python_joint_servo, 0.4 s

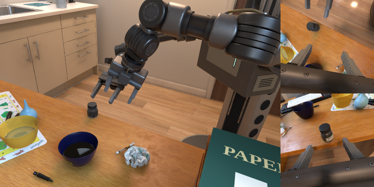R joints 70 30 -76 97 -28 -25 -97, 677 -30 48, 63 63 -45, 70 -71 0, 77. L joints 111 22 -100 79 -69 17 -152, 649 124 149, 22 -30 -93, -79 50 -35, 77. Torso joints 523. Camera 814 719 501, -33 -81 -49, -94 34 6
right.servo_j([1.219, 0.526, -1.323, 1.689, -0.492, -0.442, -1.685])
right.gripper.move(0.077)
left.servo_j([1.931, 0.379, -1.739, 1.372, -1.211, 0.295, -2.650])
left.gripper.move(0.077)
torso.move(0.523)

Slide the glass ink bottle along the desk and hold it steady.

right.servo_j([1.106, 0.418, -1.340, 1.489, -0.183, -0.330, -1.924])
right.gripper.move(0.064)
left.servo_j([1.931, 0.379, -1.738, 1.375, -1.211, 0.294, -2.648])
